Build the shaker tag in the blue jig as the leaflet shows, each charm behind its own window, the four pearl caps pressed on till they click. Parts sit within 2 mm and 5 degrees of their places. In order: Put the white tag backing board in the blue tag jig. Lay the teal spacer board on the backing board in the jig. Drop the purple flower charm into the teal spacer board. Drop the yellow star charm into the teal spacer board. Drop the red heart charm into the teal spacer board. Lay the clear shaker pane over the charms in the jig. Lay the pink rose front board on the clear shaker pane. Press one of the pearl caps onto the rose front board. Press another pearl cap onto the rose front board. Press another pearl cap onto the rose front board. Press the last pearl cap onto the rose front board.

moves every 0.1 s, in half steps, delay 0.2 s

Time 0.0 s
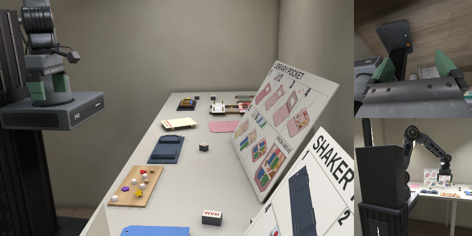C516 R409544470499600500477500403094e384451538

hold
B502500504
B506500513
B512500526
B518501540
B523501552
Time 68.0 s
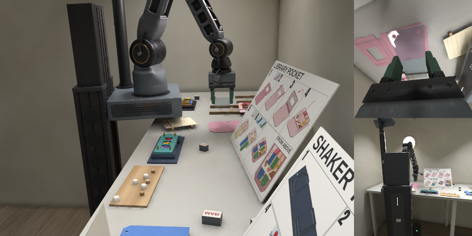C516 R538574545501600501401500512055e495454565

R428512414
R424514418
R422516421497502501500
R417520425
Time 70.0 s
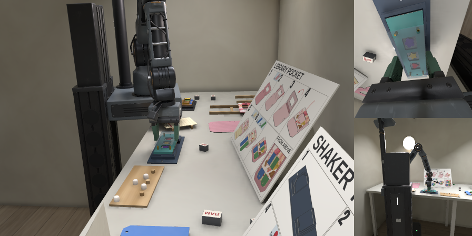C516 R486590498500600500401500513055e479463533

hold
R500502500
R500504500
R500506500
R500508500
R500508500
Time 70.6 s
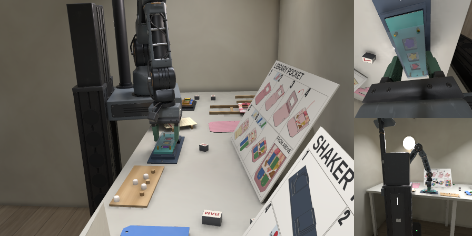C516 R486590498500600500401500513055e479463533

R500508500
R500508500
R500506500
hold
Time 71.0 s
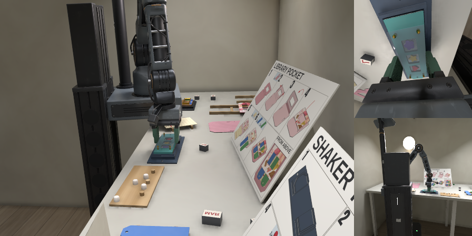C516 R486592498500600500401500513055e480465531

hold
R500500500500500500515
hold
hold
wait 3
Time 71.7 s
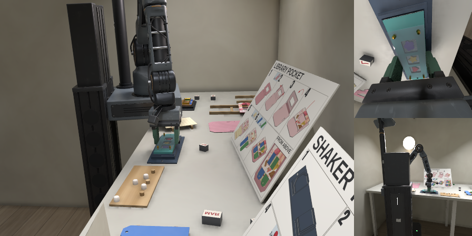C516 R486593498500600500401500513056e480465531

hold
hold
R500486500
R503472502
R518460509
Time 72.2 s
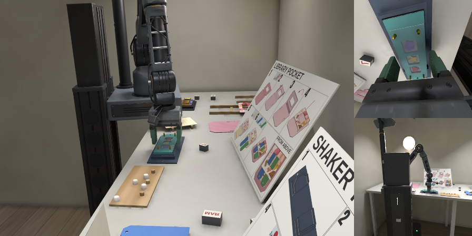C516 R486593498500600500401500513070e480465531

R538456519500500500510
R563456534
R581460547
R589466557
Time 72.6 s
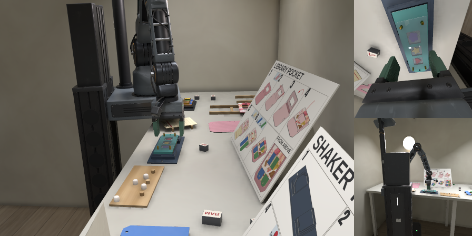C516 R490585500500600500401500513070e481460538

R589470562
R588476568
R585480571
R583484575503500499500
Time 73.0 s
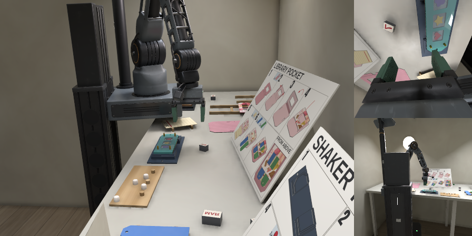C516 R507578511500600499401500513080e486456550

R581486578
R576490582
R573492587
R569496589
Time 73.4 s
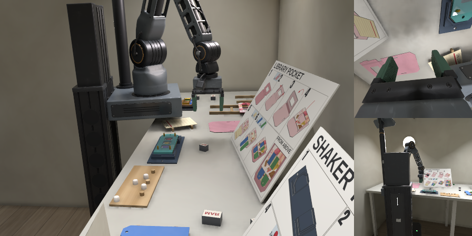C516 R523574524499600500401499513080e491454559

R567500593
R564506595
R561508596
R555512597
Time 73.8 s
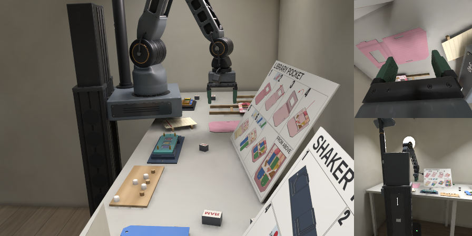C516 R539573544499600499401500513080e496454566

R553514598
R552518600
R552522600503498499500
R549524600
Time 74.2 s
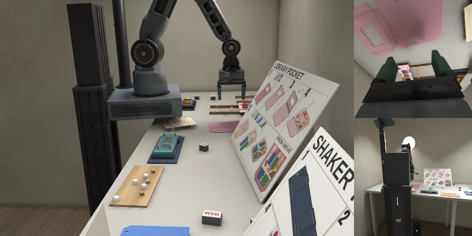C516 R549574562500600499401500513080e503456573

R547526599
R547528599
R546530594
R540528581
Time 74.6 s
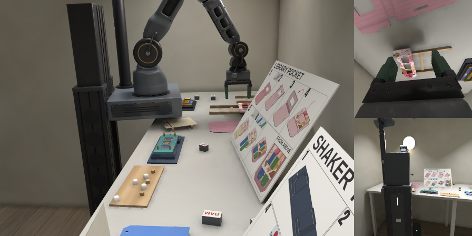C516 R561579585500600499401500512080e512461582

R533526565
R525522543
R517516527
R508508514
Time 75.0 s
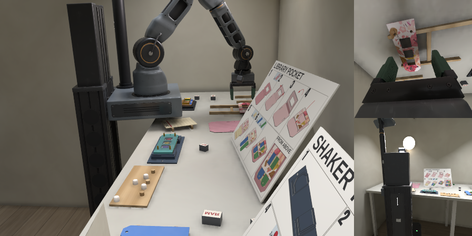C516 R569585602500600500401500512080e520468591

hold
hold
hold
hold
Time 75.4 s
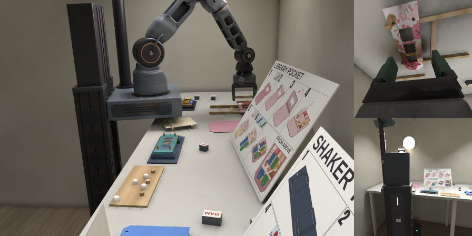C516 R571587606500600500401500512080e522470593

R502506492
R504512486
R505522484500502500500
R506528487
R502530492
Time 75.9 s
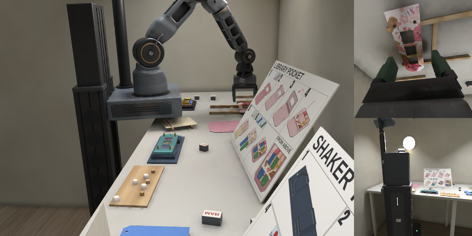C516 R572588604500600500401500512080e523471592

R500526496500500500490
R500518500
R500512500
hold
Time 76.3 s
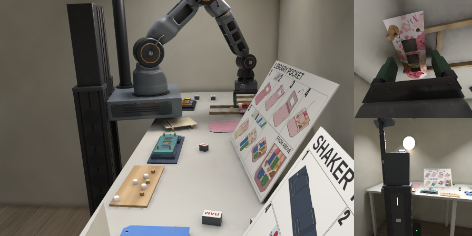C516 R572593603500600500401500513080e527474592

hold
R500500500500500500460
R500500500500500500460
R500500500500500500460
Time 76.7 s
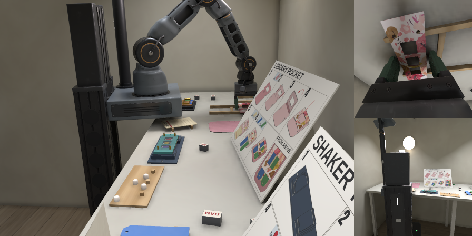C516 R572596602500600500401500513070e527475592

R500500500500500500490
R500500500500500500490
R500500500500500500490
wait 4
R500486500
R499472497
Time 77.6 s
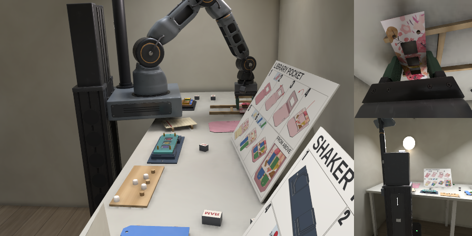C516 R572596603500600500401500513057e527475592

R489458484
R477450465
R465446443
R454450425
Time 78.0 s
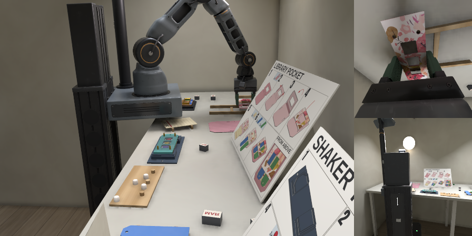C516 R571589600500600500401500513057e524472591

R450456413
R449462408
R450470406
R448476405
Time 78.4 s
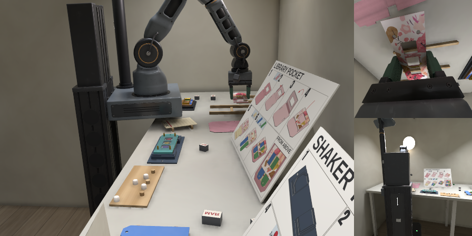C516 R561579584500600501401500513057e514462582

R448482405
R447486402
R447490402
R445494403497500501500
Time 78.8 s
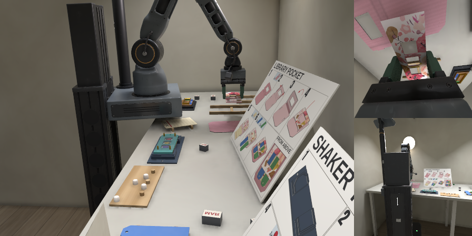C516 R552575567500600501401500513057e504456574

R441498405
R438502406
R434506408
R433510410
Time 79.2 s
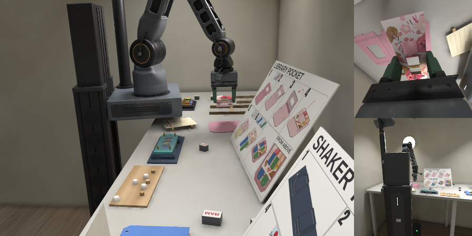C516 R539573545500600501401500513057e497454567

R429512412
R427514416
R423516420
R420518423
